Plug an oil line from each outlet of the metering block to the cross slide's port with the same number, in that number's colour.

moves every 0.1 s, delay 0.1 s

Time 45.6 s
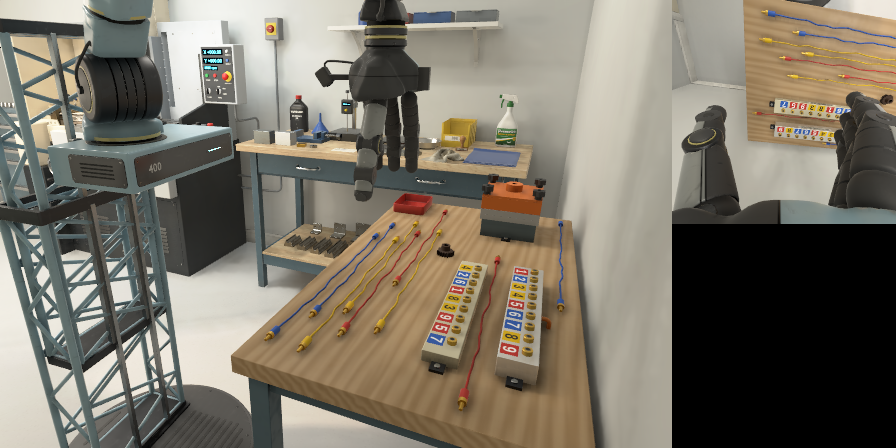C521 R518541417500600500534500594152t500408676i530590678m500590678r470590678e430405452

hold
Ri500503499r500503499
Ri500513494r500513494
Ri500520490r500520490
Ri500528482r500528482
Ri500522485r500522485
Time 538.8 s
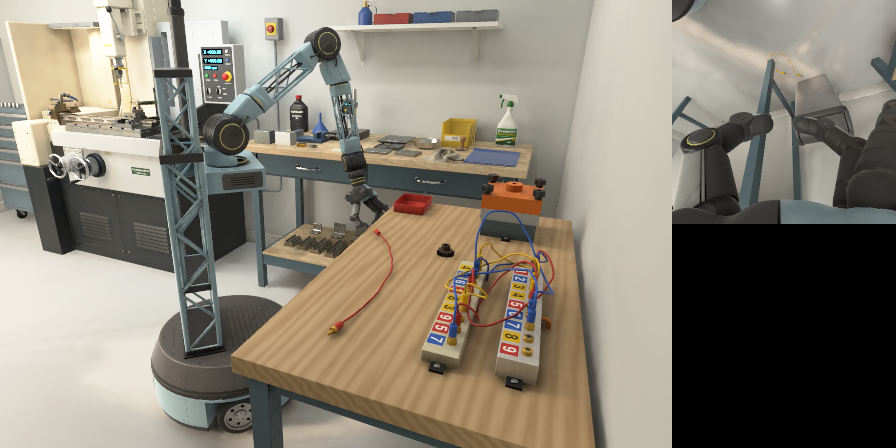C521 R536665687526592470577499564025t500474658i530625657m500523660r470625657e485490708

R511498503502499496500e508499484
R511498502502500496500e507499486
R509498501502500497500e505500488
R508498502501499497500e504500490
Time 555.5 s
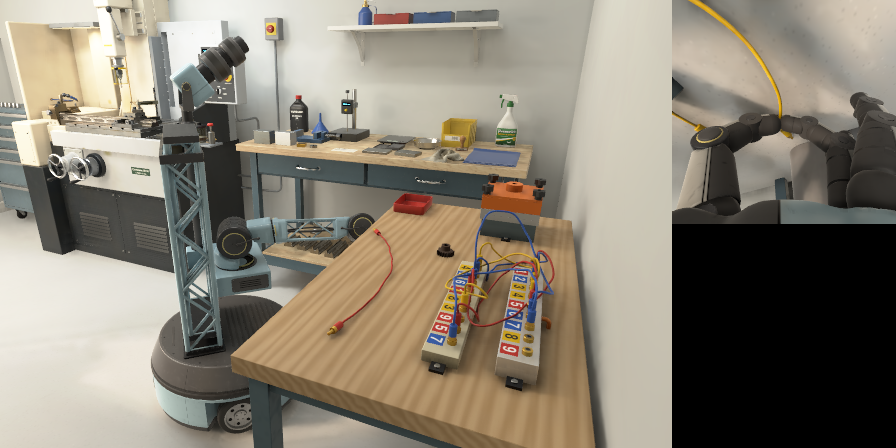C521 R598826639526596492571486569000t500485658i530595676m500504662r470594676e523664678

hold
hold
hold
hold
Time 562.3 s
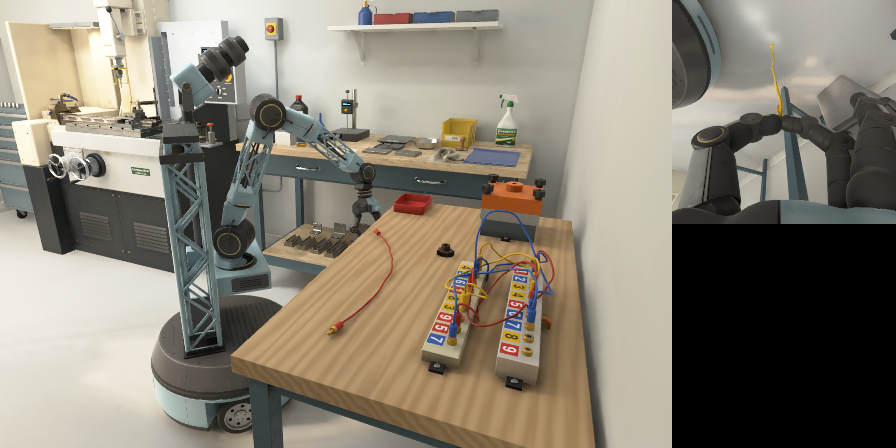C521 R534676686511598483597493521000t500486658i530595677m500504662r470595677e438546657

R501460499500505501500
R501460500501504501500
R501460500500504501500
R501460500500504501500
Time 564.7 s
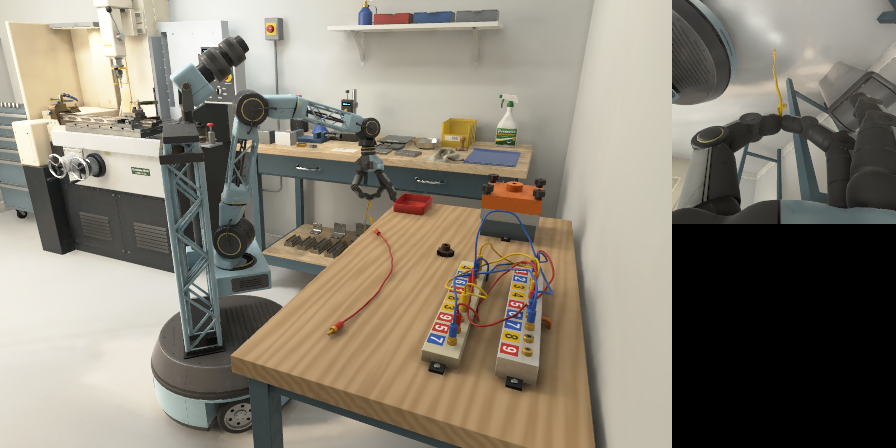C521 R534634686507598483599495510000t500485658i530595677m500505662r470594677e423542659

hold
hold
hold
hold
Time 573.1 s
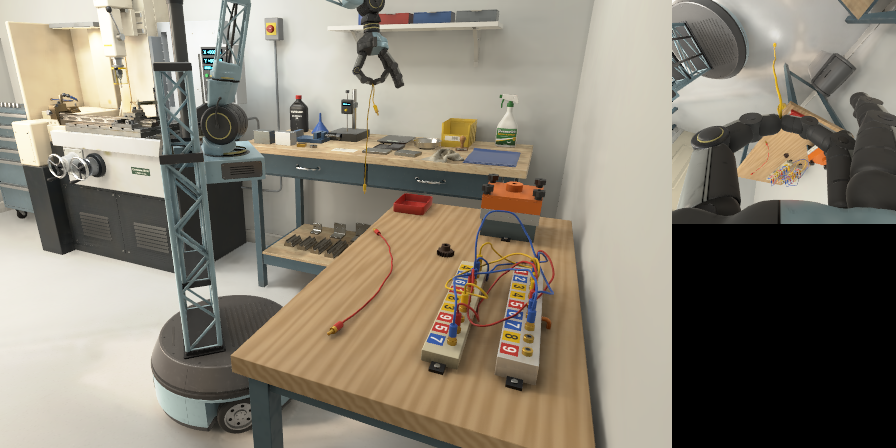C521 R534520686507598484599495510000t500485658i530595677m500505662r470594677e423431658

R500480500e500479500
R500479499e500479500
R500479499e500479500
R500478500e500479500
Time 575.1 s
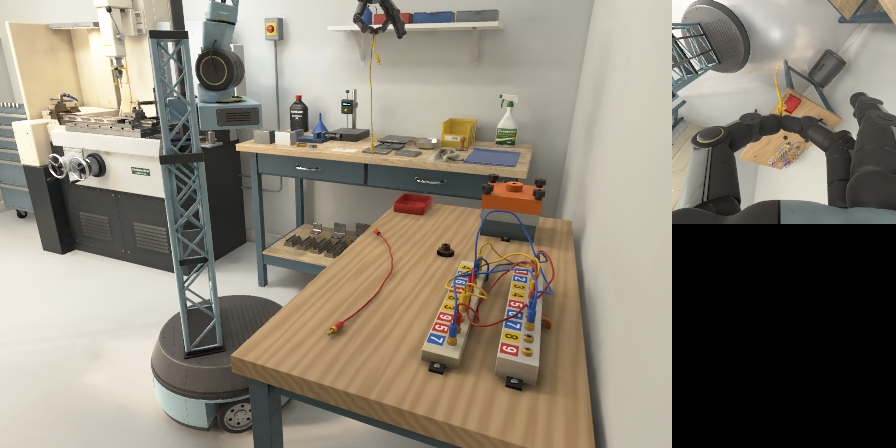C521 R534479686507598483599495510000t500485658i530595677m500505662r470594677e423387658

hold
hold
hold
hold
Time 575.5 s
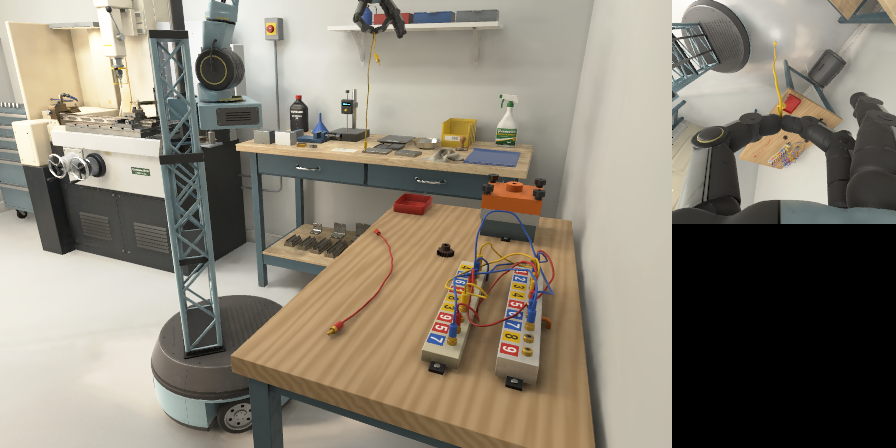C521 R534479686507598483599495510000t500485658i530595677m500505662r470594677e423387658

hold
hold
hold
hold
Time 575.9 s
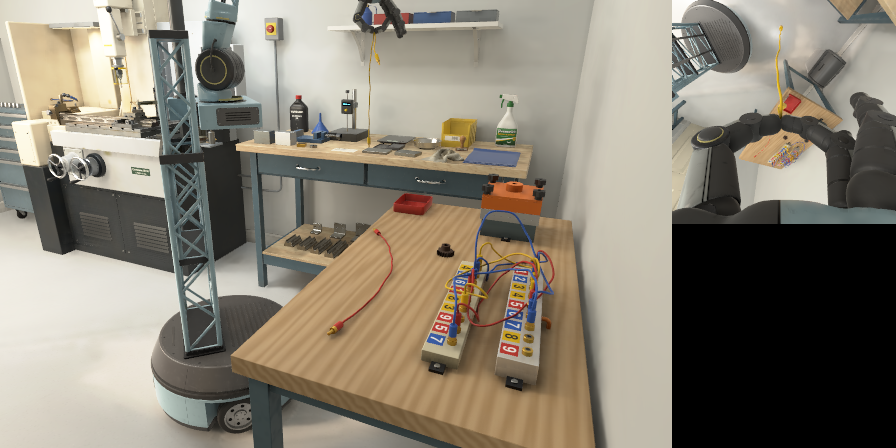C521 R534479686507598483599495510000t500485658i530595677m500505662r470594677e423387658

hold
hold
hold
hold
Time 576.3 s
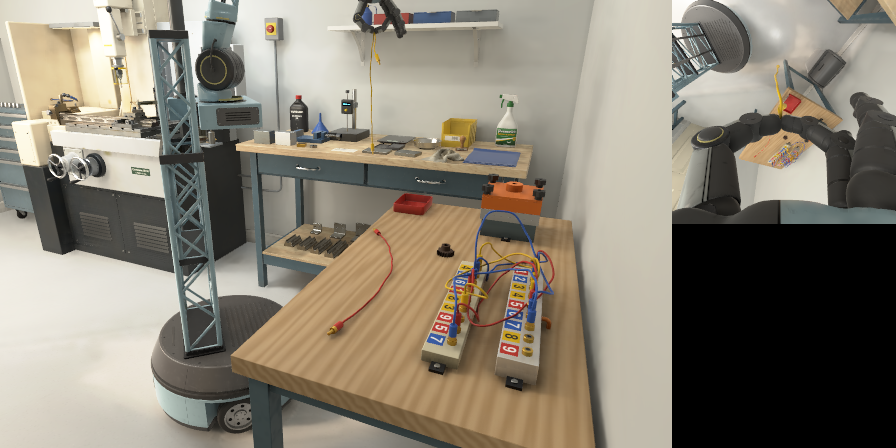C521 R534479686507598483599495510000t500485658i530595677m500505662r470594677e423387658

hold
R500499499
R500499498 B500500501
B500500502
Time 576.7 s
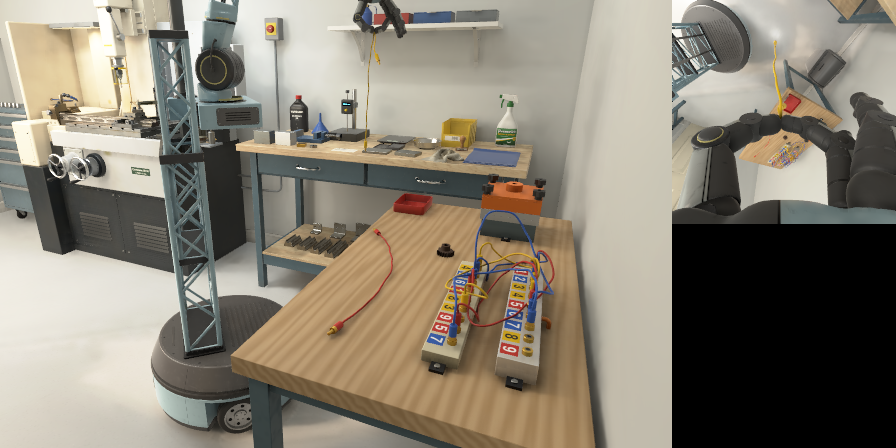C521 R534479685507598483599495510000t500485658i530595677m500505662r470594677e423387658

R500500499500501500500 B500500503
R501500499 B500500504
R501500498 B500500504
R501500496 B500500505
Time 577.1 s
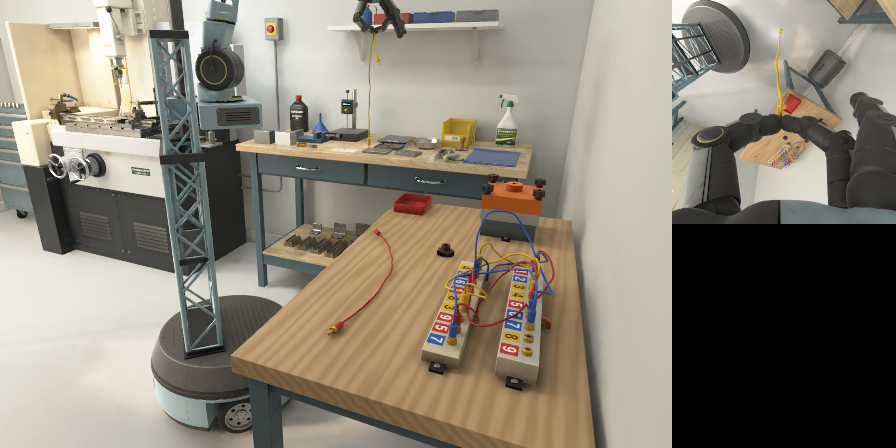C521 R534479686507598483599495510000t500485658i530595677m500505662r470594677e423387659

R501500495500501500500 B500500506
R501499495 B500500507
R501499495500501500500 B500500508
R501500493500501500500 B500500508
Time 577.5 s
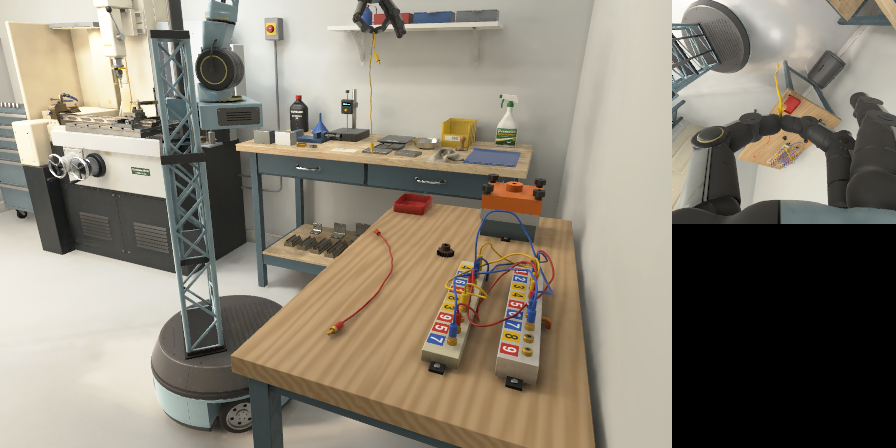C521 R534479687507598484599495511000t500485658i530595677m500505662r470594677e423387659

R501500492500502500500 B500500509
R502500491500502500500 B500500510
R502499491500502500500 B500500511
R502499491 B500500511
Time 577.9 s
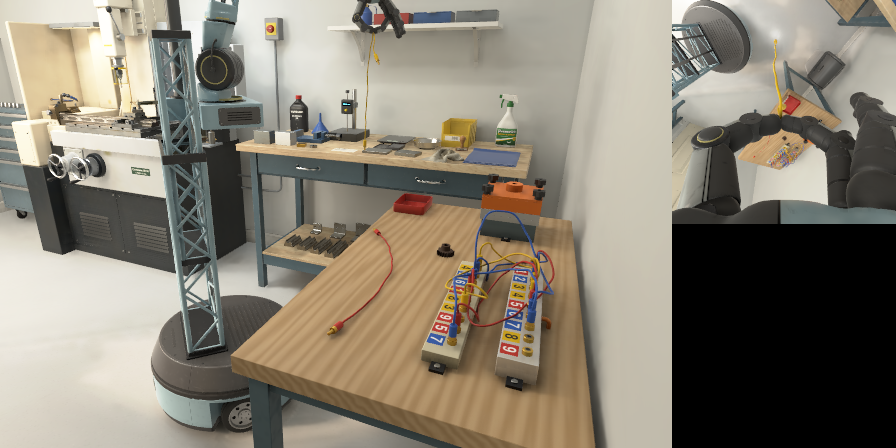C521 R534479688507598484599495511000t500485658i530595677m500505662r470594677e423387660

R503500490500502500500 B500500511
R503500489500502500500 B500500512
R503500488499502500500 B500500513
R502500488499503500500 B500500514
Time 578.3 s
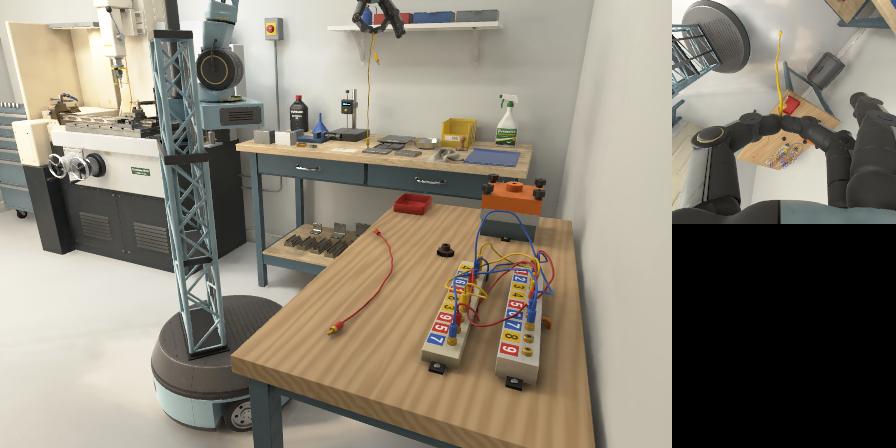C521 R534479688507598484599495512000t500485658i530595677m500505662r470594677e423387660

R503500487500503500500 B500500515
R504499486500503500500 B500500516
R504499486500503500500 B500500516
R503500485500503500500 B500500516
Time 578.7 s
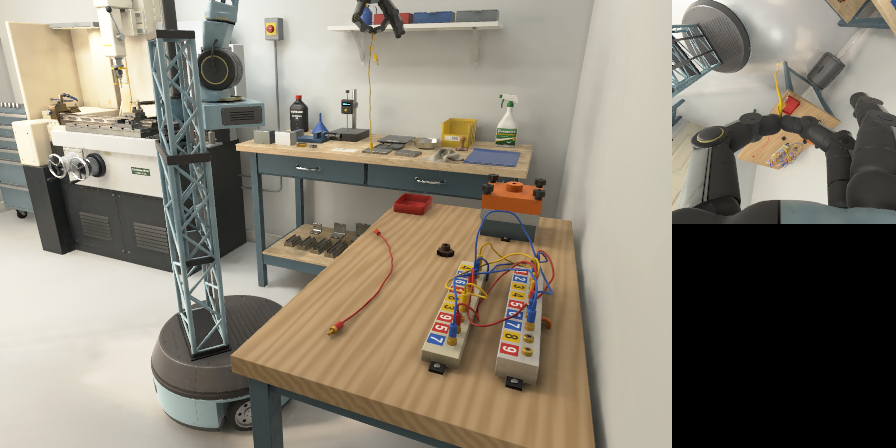C521 R533479690507598483599495512000t500485658i530595677m500505662r470594677e422388662

R503500484500503500500 B500500517
R504500483500503500500 B500500518
R504500483500503500500 B500500518
R504500483500503500500 B500500519
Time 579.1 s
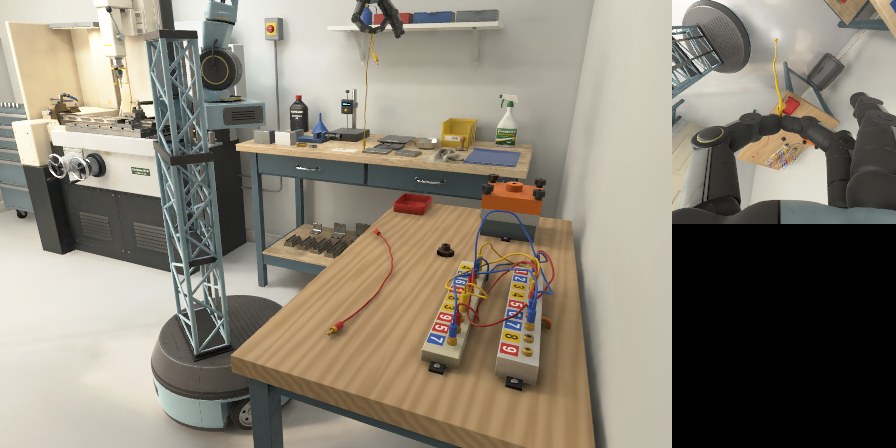C521 R533479690507598484599495512000t500485658i530595677m500505662r470594677e422388662

R505500482500503500500 B500500519
R505499481500504500500 B500500520
R505500481499504500500 B500500520
R505500481499504499500 B500500521
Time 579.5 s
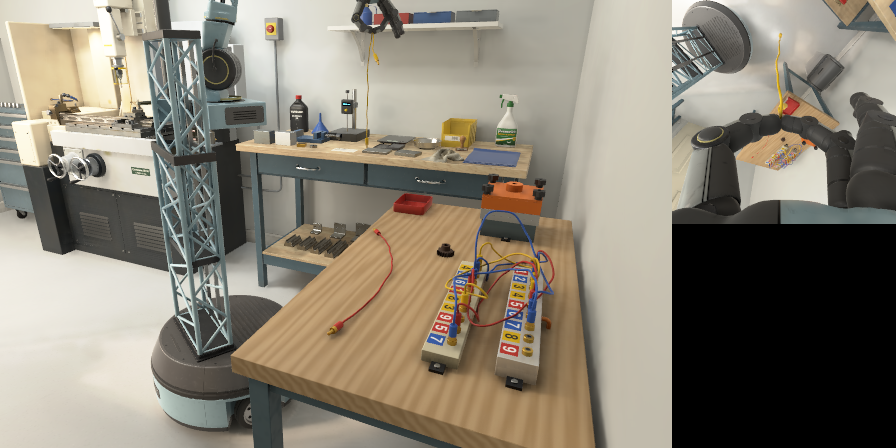C521 R533479691507598484599495513000t500485658i530595677m500505662r470594677e422388664

R505500480500504499500 B500500521
R505499479500504500500 B500500522
R505499478500504500500 B500500522
R505500479500504500500 B500500522
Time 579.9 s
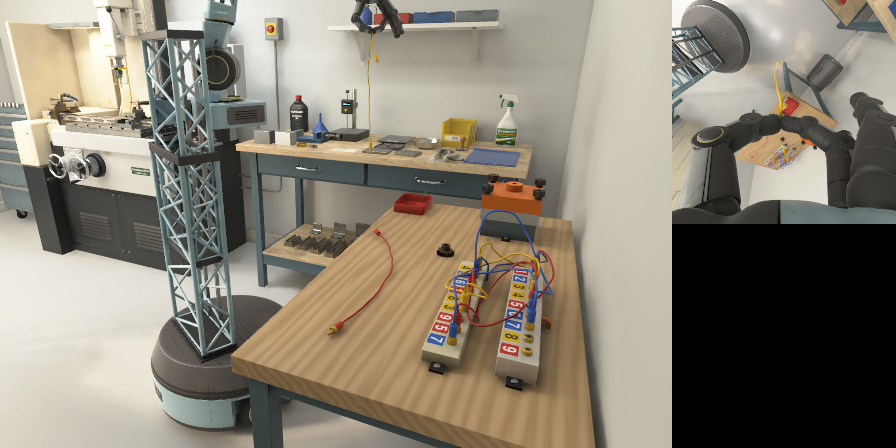C521 R533479692508598484599495514000t500485658i530595677m500505662r470594677e421388665

R505500478500504500500 B500500523
R506500478500504500500 B500500524
R506500477499504500500 B500500524
R506500477499505500500 B500500523
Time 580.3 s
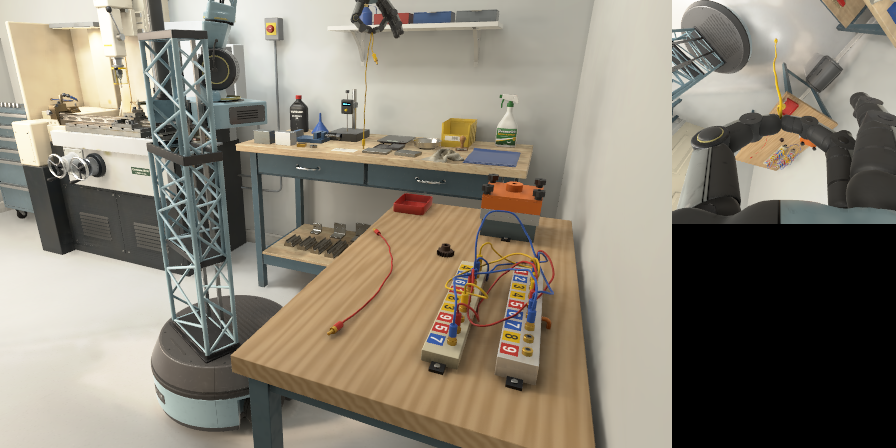C521 R533479692508598484599495514000t500485658i530595677m500505662r470594677e420388666

R506500476500505500500 B500500524
R506500476500505500500 B500500524
R506500476500504500500 B500500525
R506500476500504500500 B500500525
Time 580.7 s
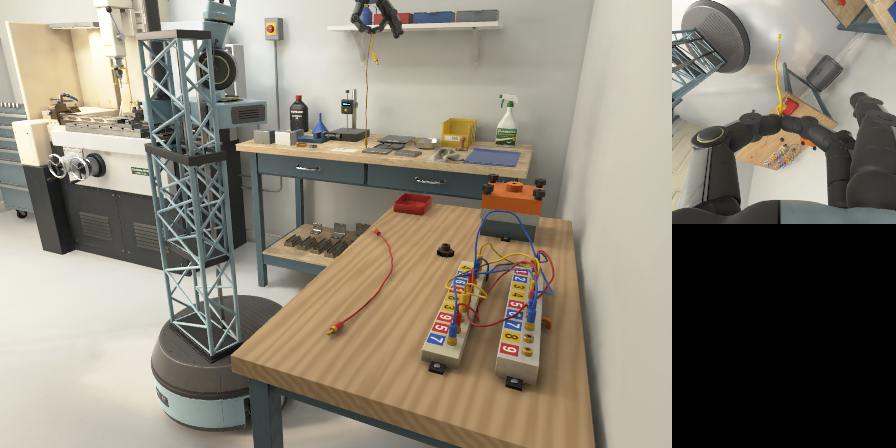C521 R533479693507598484599495514000t500485658i530595677m500505662r470594677e420388667

R506499476499505500500 B500500525
R507499475499505500500 B500500525
R507500475500505500500 B500500525
R506500475500505500500 B500500525
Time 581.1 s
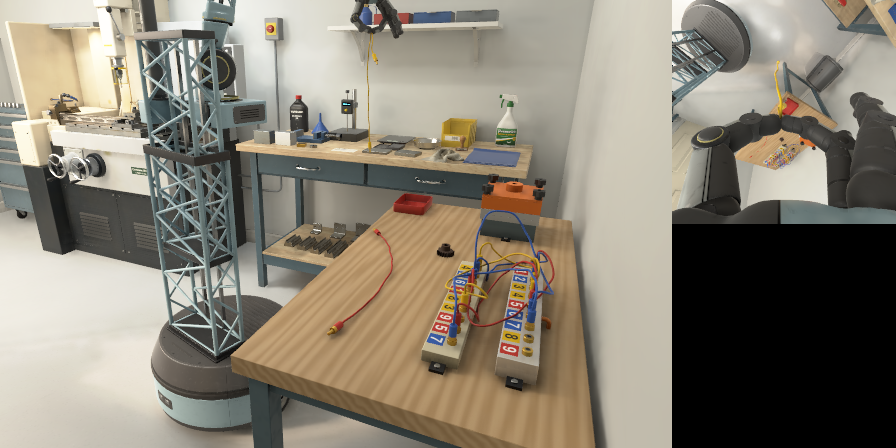C521 R532479693507598484599495515000t500485658i530595677m500505662r470594677e420388669

R506500475500505500500 B500500525
R507500475500505500500 B500500526
R507500475500505499500 B500500526
R507499475499505499500 B500500526
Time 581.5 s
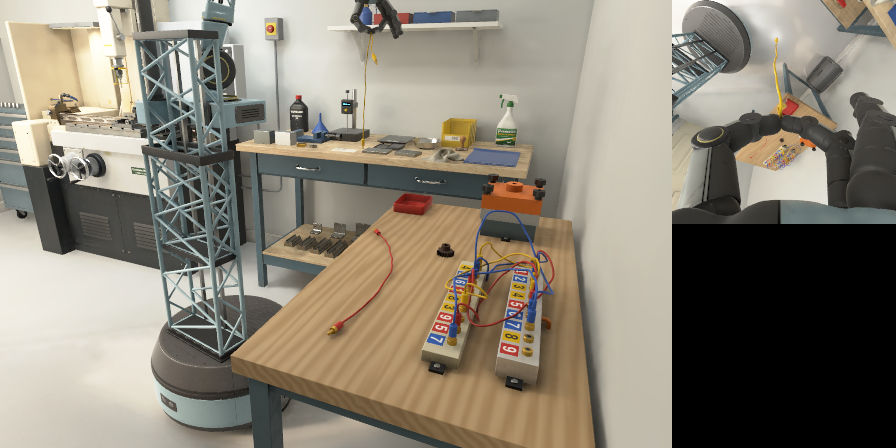C521 R532479694508598484599495515000t500485658i530595677m500505662r470594677e419388670

R506499475499505500500 B500500525
R507500475500505500500 B500500525
R507500474500505500500 B500500525
R506499474500505500500 B500500526
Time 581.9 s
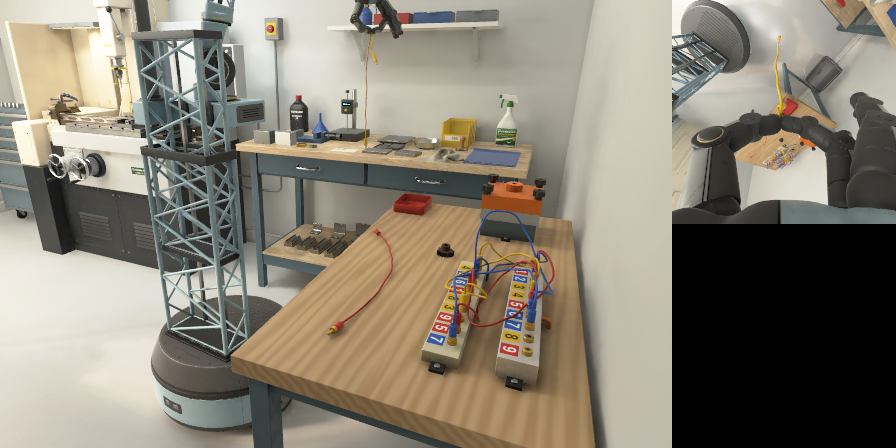C521 R532479694508598484599495515000t500485658i530595677m500505662r470594677e419388671

R506499475500504500500 B500500526
R507500475500505500500 B500500525
R507500475499505500500 B500500524
R507500475499505500500 B500500525
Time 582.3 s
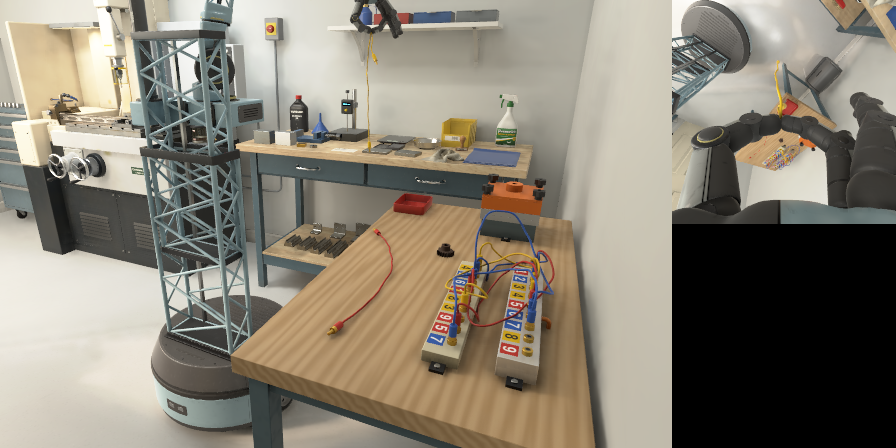C521 R532479694508598484599495515000t500485658i530595677m500505662r470594677e418388672

R506500475500505500500 B500500525
R506500476500505500500 B500500524
R507500475500505500500 B500500524
R507500475500504500500 B500500524
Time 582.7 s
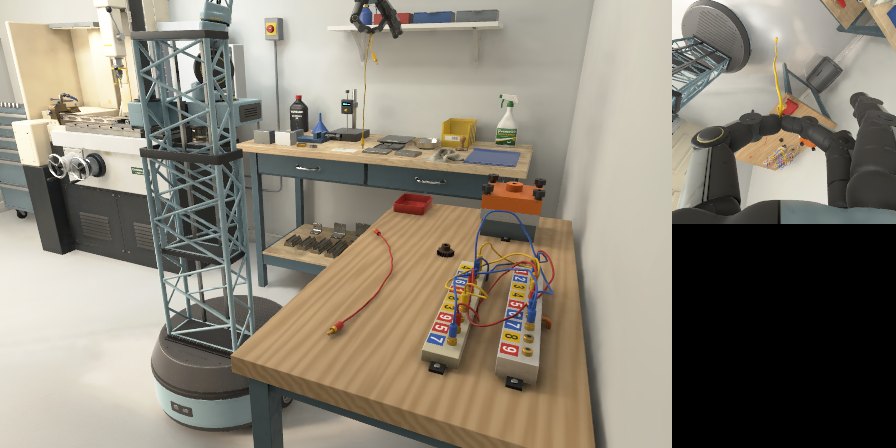C521 R532479694507598484599495515000t500485658i530595677m500505662r470594677e418388673

R506500476500504500500 B500500523
R506500477499505500500 B500500523
R506500477499505500500 B500500523
R507500478500504499500 B500500522
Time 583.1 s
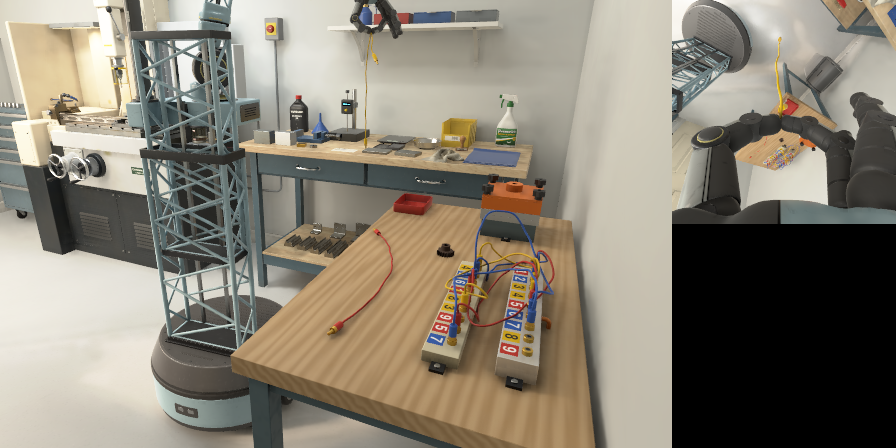C521 R532479694507598483599495515000t500485658i530595677m500505662r470594677e418389674

R506499477500504499500 B500500522
R505499477500505500500e504501493 B500500522
R506500478500505500500 B500500521
R507500478500504500500 B500500520
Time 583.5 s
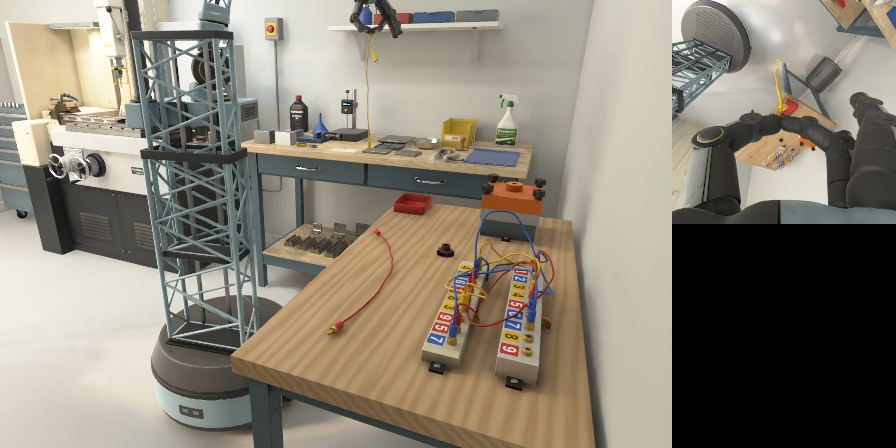C521 R532479694508598484599495515000t500485658i530595677m500505662r470594677e417389674

R506499480500504500500 B500500520
R505499480499504500500 B500500520
R505500480499504500500 B500500519
R505500480500504500500 B500500518
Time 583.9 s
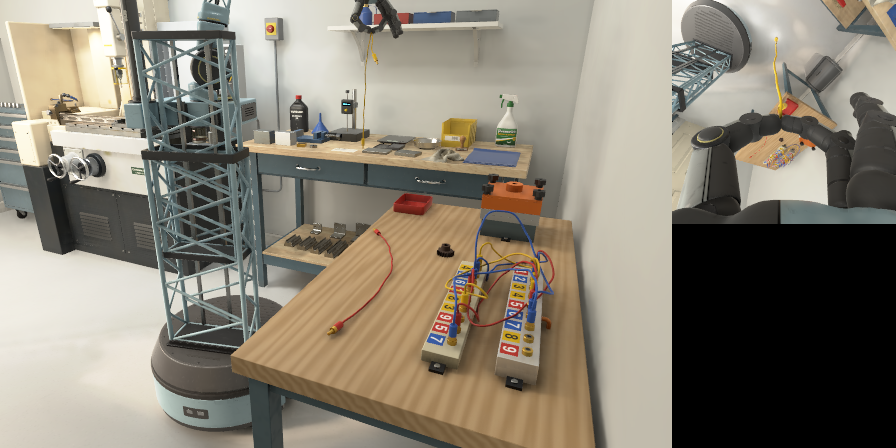C521 R532479694508598483599495515000t500485658i530595677m500505662r470594677e417389675

R505500480500504500500 B500500518
R505500481500503500500 B500500518
R505500483500503500500 B500500517
R505500483500503500500 B500500516
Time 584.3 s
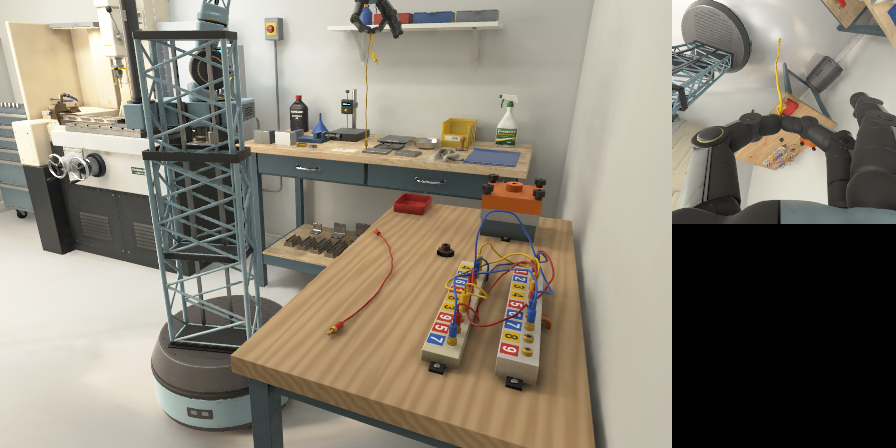C521 R532479694507598484599495515000t500485658i530595677m500505662r470594677e417389676

R504500483500503500500 B500500516
R504499483500503500500 B500500515
R504499485500503500500 B500500514
R504500485500503500500 B500500513
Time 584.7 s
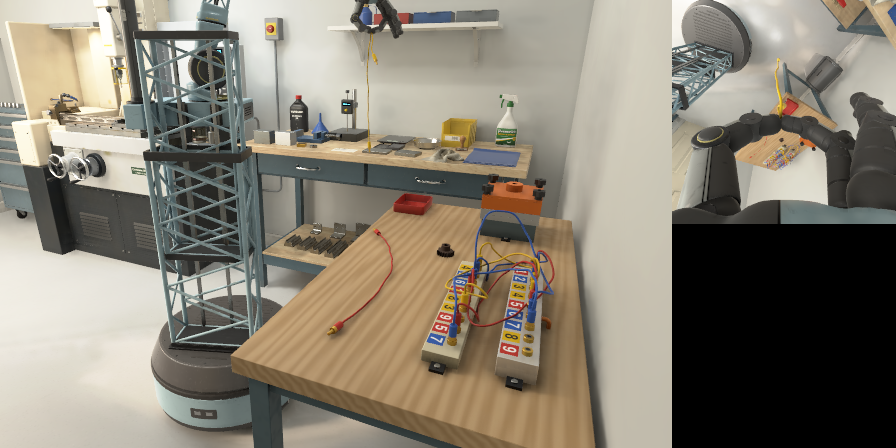C521 R532479693507598484599495515000t500485658i530595677m500505662r470594677e417389676

R504500486499503500500 B500500513
R504500487499503499500 B500500513
R504500487500503499500 B500500512
R503500487500502500500 B500500511
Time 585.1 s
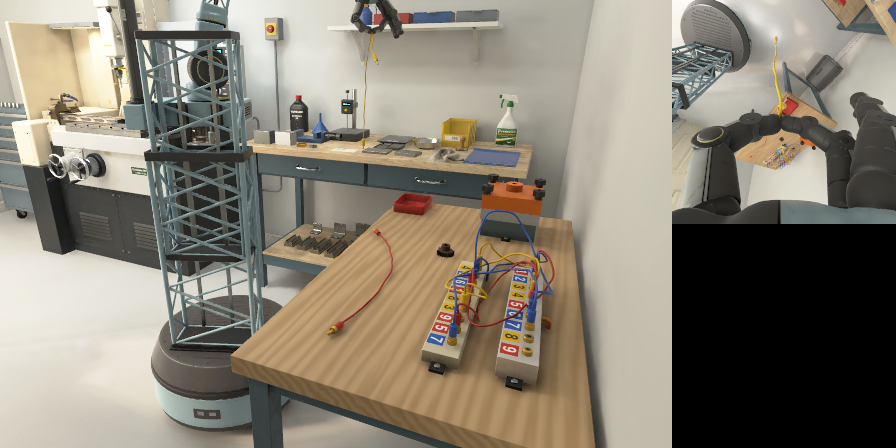C521 R533479693508598483599494514000t500485658i530595677m500505662r470594677e417390677

R503500488500502500500 B500500510
R503500489500502500500 B500500509
R502499490500502500500 B500500508
R502499490500502500500 B500500508
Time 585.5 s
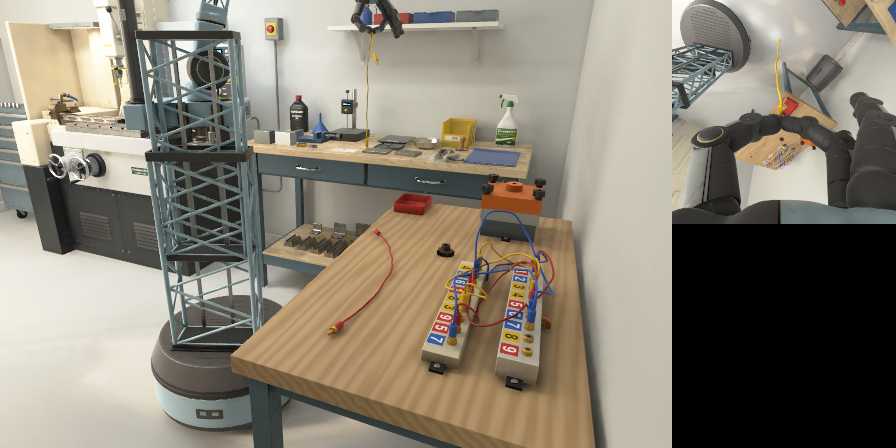C521 R533479692508598484599495514000t500485658i530595677m500505662r470594677e417390677

R502500491500502500500 B500500507
R502500492500502500500 B500500506
R502500493 B500500506
R501500494500501500500 B500500505
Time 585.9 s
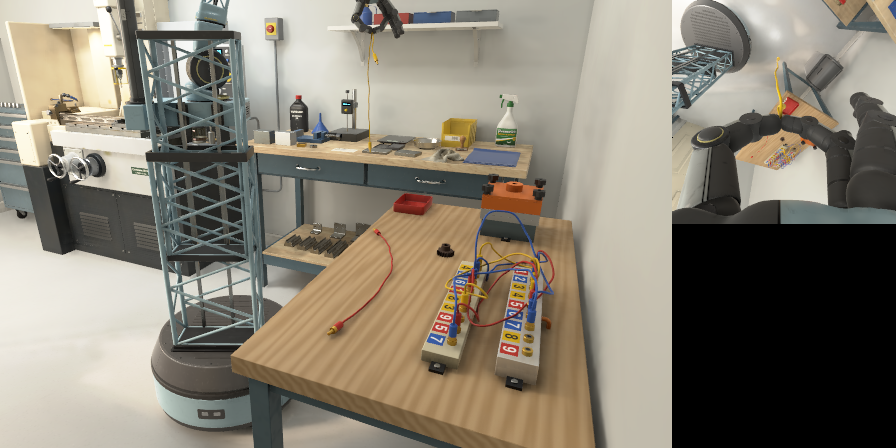C521 R533479691508598484599495514000t500485658i530595677m500505662r470594677e417390677

R501500495500501500500 B500500504
R501500495500501500500 B500500503
R501500496500501500500 B500500503
R501499497
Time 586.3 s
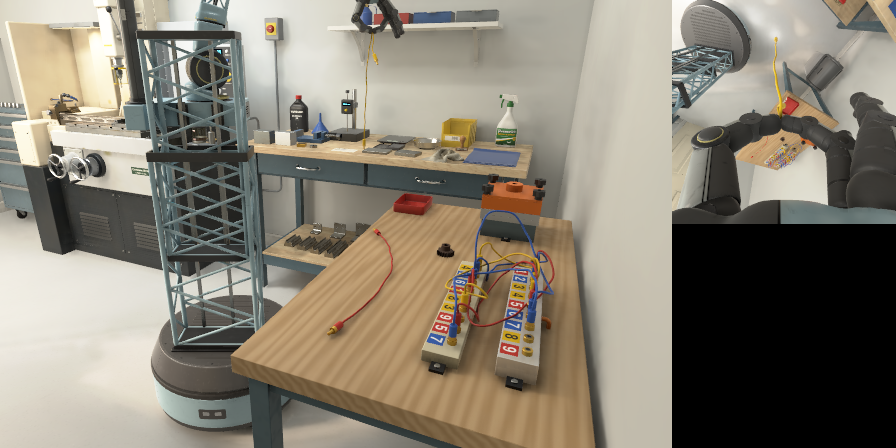C521 R533479691507598484599495513000t500485658i530595677m500505662r470594677e417390677

R501499497
R501500497500501500500
R500500497
hold
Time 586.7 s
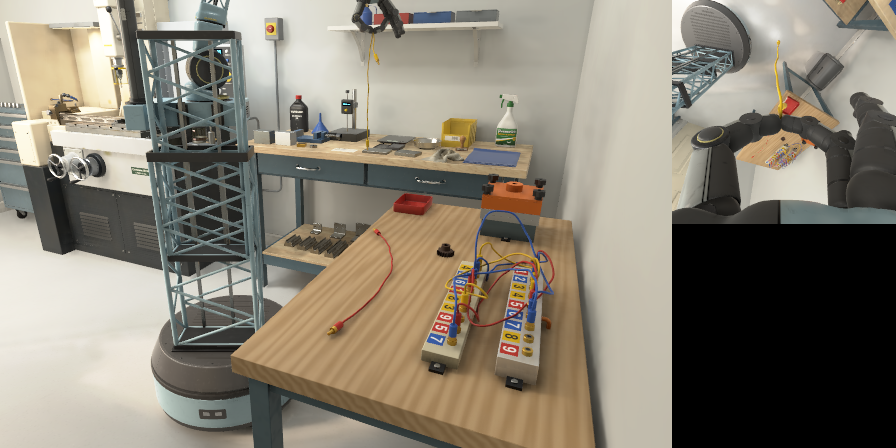C521 R533479690507598484599495512000t500485658i530595677m500505662r470594677e417390677

hold
hold
hold
hold
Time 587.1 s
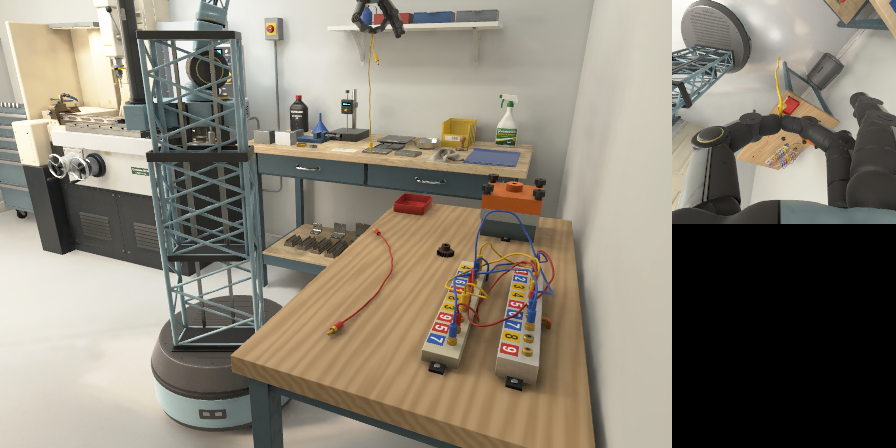C521 R533479690507598484599495512000t500485658i530595677m500505662r470594677e417390677

hold
B496500500
B489500500
B482500500
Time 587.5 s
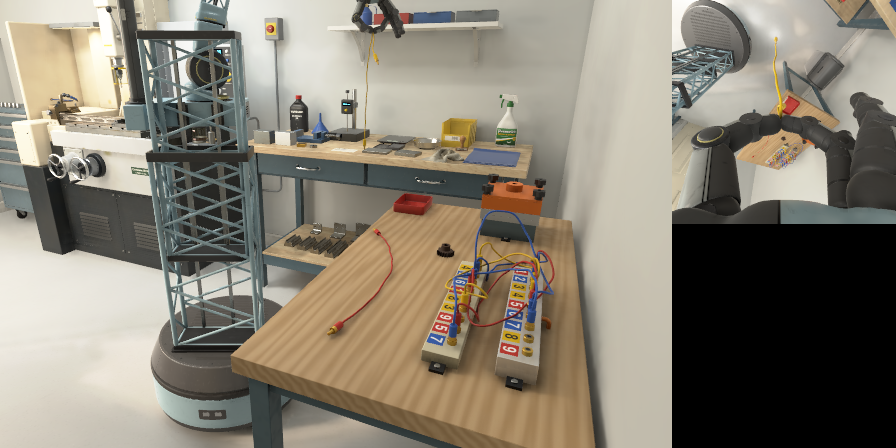C521 R533479689507598483599495512000t500485658i530595677m500505662r470594677e417390677

B476500500
B469500500
B462500500
B456500500
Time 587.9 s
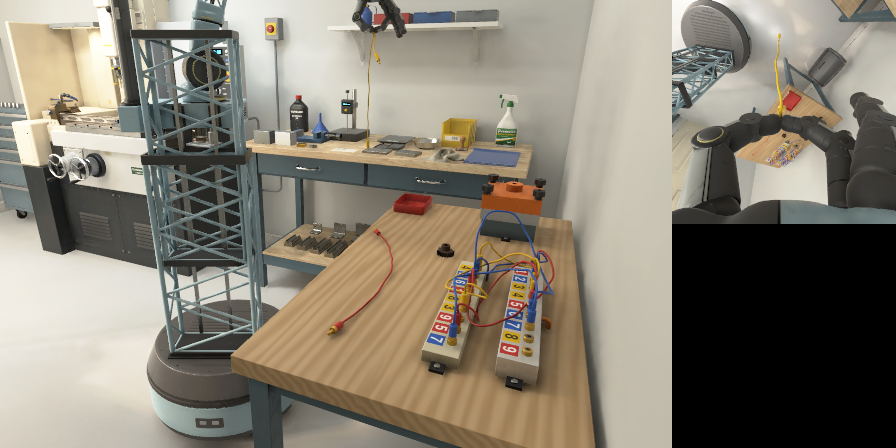C521 R533479677507598483599495512000t500485658i530595677m500505662r470594677e417390667

B451500499
B446500499
B442500499
B437500500
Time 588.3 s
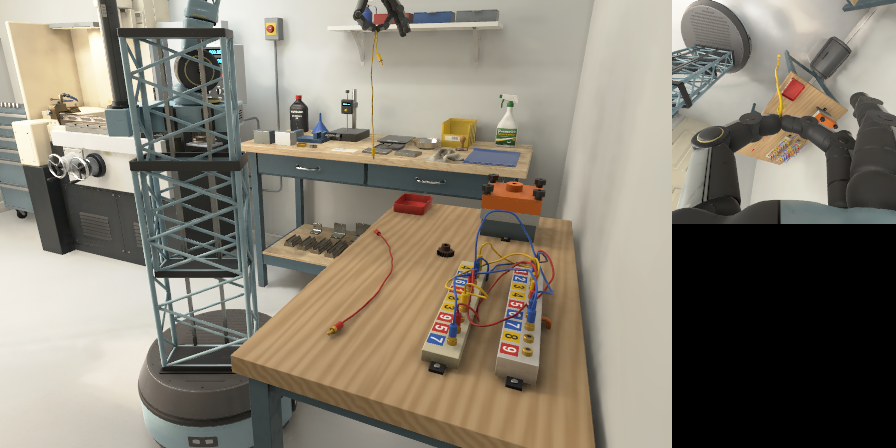C521 R534479651507598483599495512000t500485658i530595677m500505662r470594677e417390639

B434500500
B431500499
B429500499
B428500499
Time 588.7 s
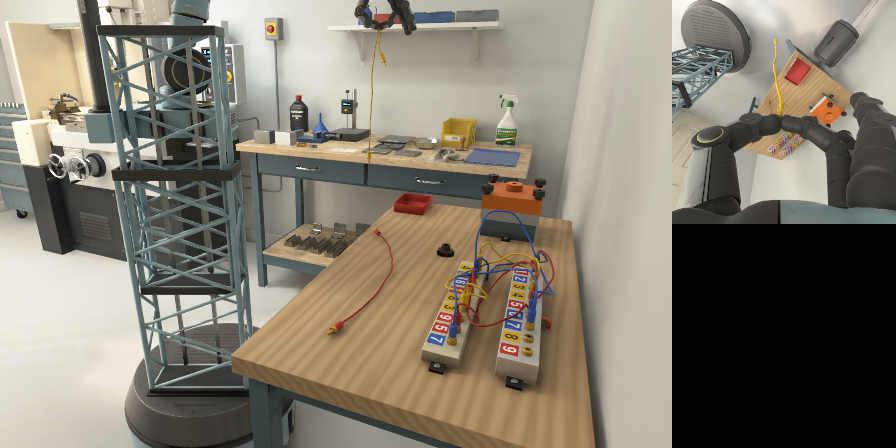C521 R534479621507598484599495512000t500485658i530595677m500505662r470594677e417390610

B428500499
B427500499
B428500500
B430500500
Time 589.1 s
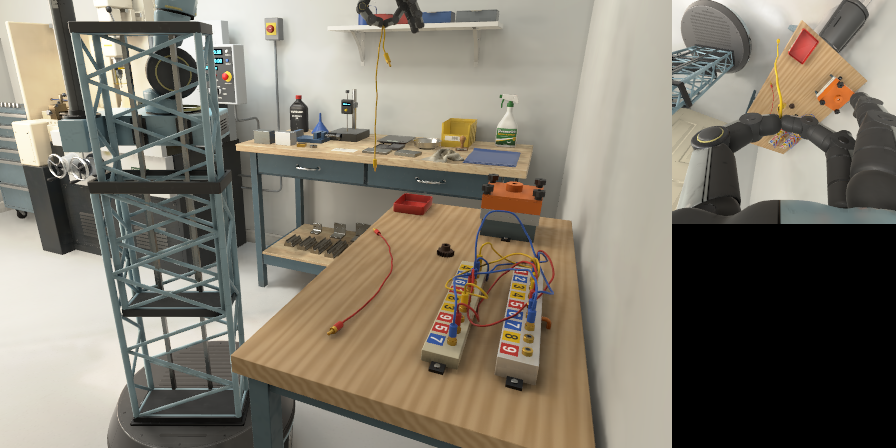C521 R534479593507598484599495512000t500485658i530595677m500505662r470594677e418390586

B432500499
B434500499
B438500499
B442500500
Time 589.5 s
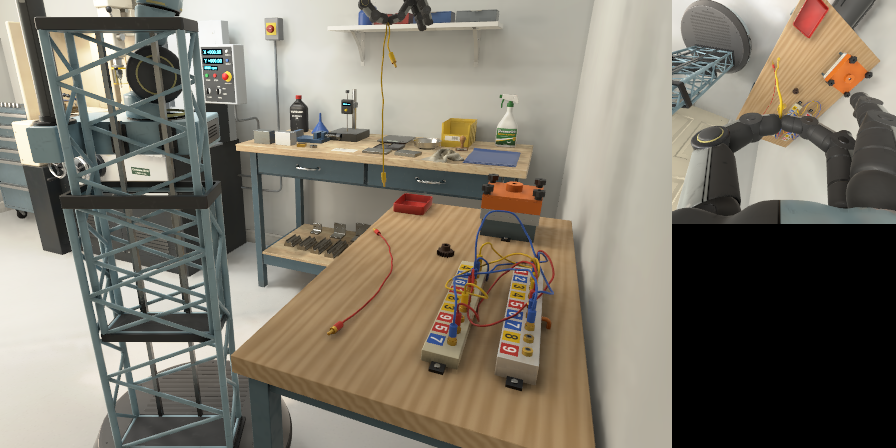C521 R534479564507598484599495511000t500485658i530595677m500505662r470594677e418390556

B447500500
B452500500
B457500499
B463500499
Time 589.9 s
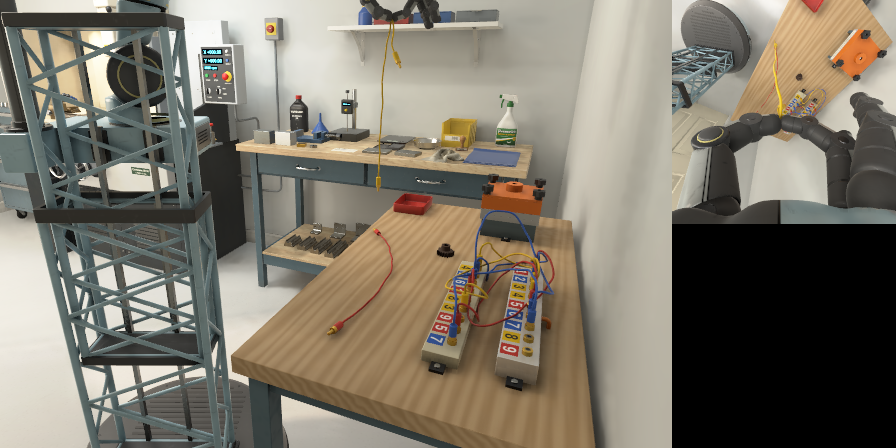C521 R534479539507598484599495511000t500485658i530595677m500505662r470594677e418390528

B470500499
B477500500
B484500500
B491500500
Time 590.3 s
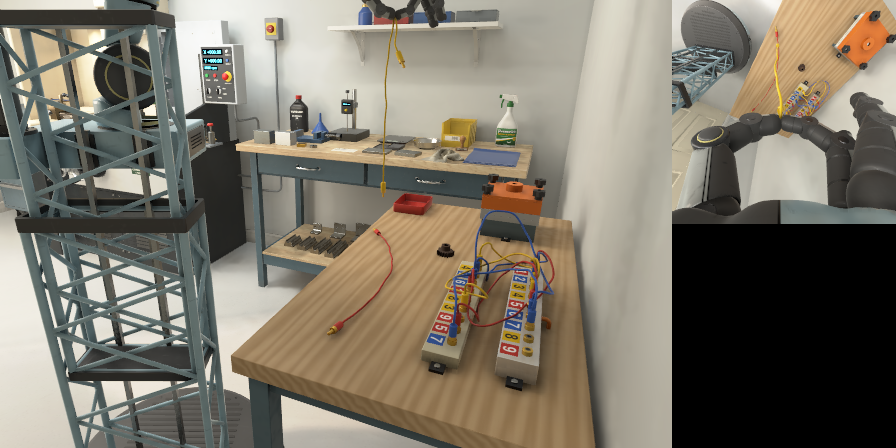C521 R535479528507598484599495511000t500485658i530595677m500505662r470594677e418390517

hold
hold
hold
hold
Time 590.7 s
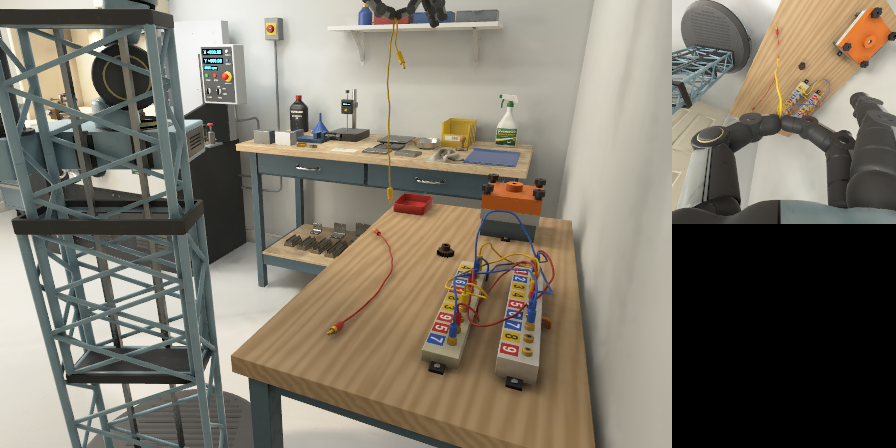C521 R535479528507598484599495511000t500485658i530595677m500505662r470594677e418390516

hold
hold
hold
hold
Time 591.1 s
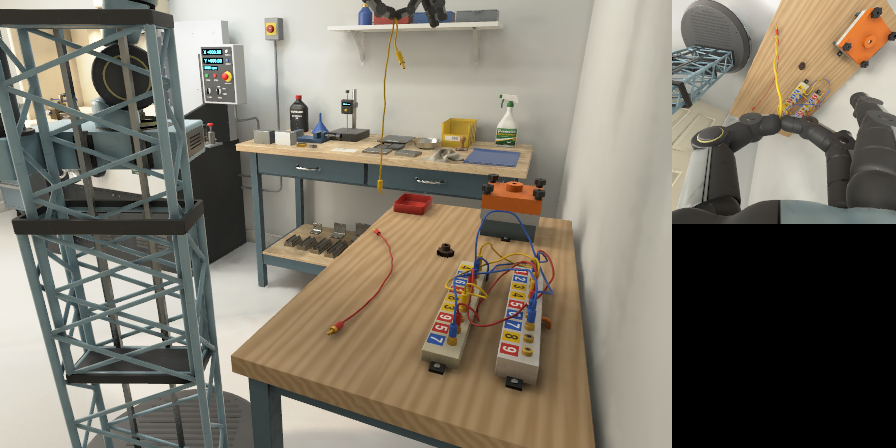C521 R535479528507598484599495511000t500485658i530595677m500505662r470594677e418390516

hold
R500500501
R499500502 B500500499
R499500501
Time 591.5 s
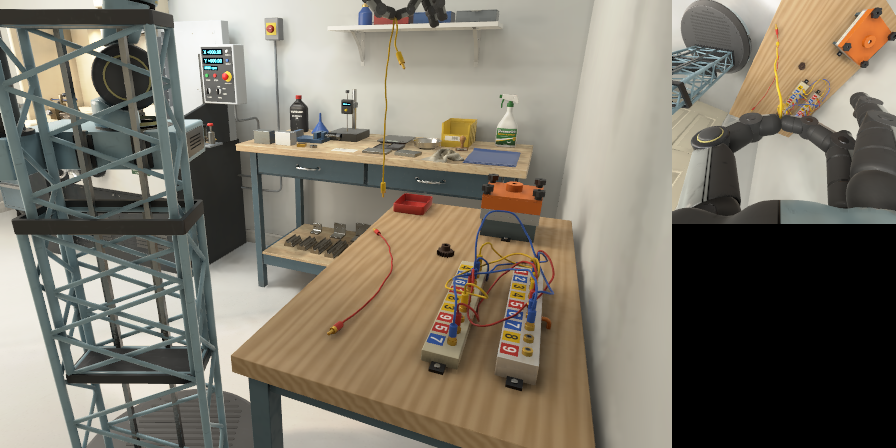C521 R534479528507598484599495511000t500485658i530595677m500505662r470594677e418390517

B500500498
R500499500 B500500497
R500499502 B500500496
R499500503500499500500 B500500496
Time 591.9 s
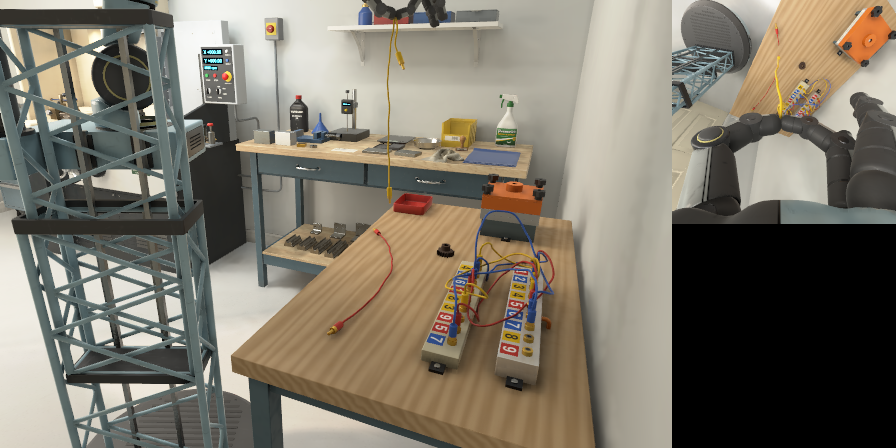C521 R535479527507598483599495510000t500485658i530595677m500505662r470594677e418390516

R499500503 B500500496
R499500503500499500500 B500500496
R499500504 B500500495
R499500505500499500500 B500500494
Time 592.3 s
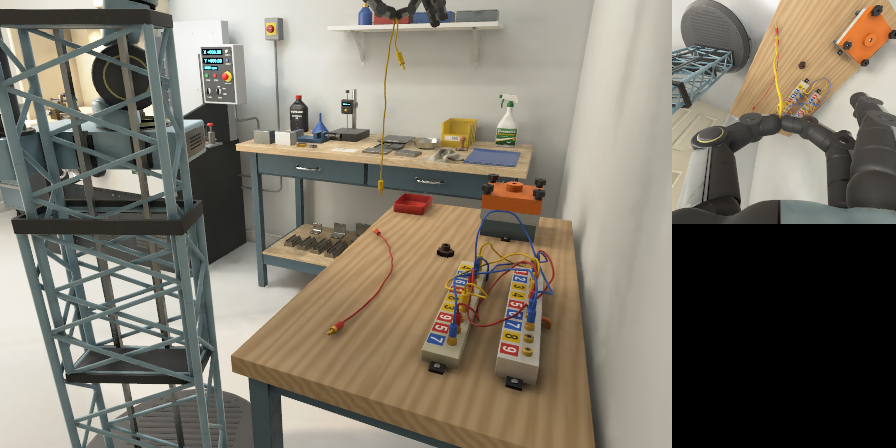C521 R535479527507598483599495511000t500485658i530595677m500505662r470594677e418390516

R498500506 B500500494
R498500506500499500500 B500500494
R498499506500499500500 B500500493
R499499506500499500500 B500500492
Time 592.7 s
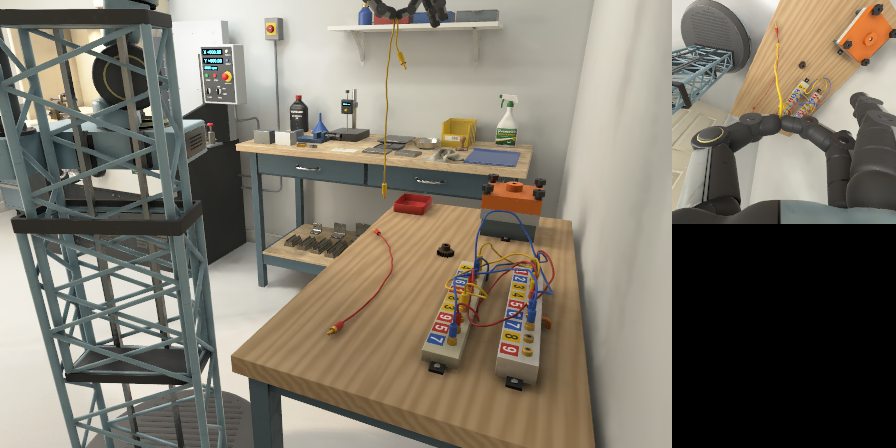C521 R535479526507598483599495510000t500485658i530595677m500505662r470594677e418390516

R499500507500498500500 B500500492
R498500508 B500500492
R497500509500498500500 B500500491
R497500508 B500500490
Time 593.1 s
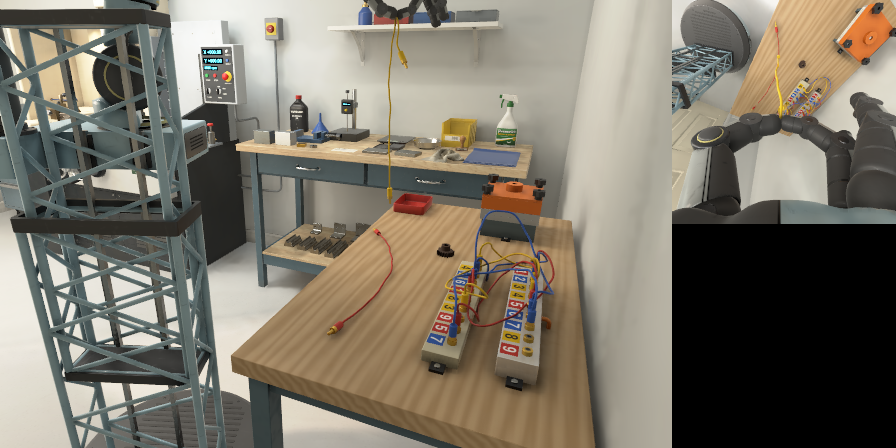C521 R535479526507598483599495510000t500485658i530595677m500505662r470594677e418390516

R498500508500498500500 B500500490
R498500510 B500500490
R497500511501498500500 B500500489
R497499511501498500500 B500500488
